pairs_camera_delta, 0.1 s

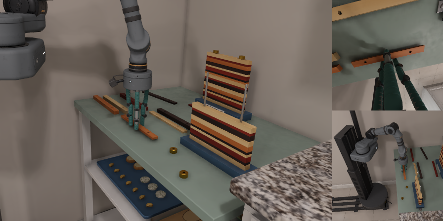R -109 47 1089, -6 94 34, 90 19 -38, 32. Base. Camera 442, 5 -94 -34

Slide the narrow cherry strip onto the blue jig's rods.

position x=+4 y=-34 z=-14 rotation rx=+0.0 ry=+0.0 rz=+0.1 grip=-8 | base forward=+0 left=+0 turn_left=+0.0
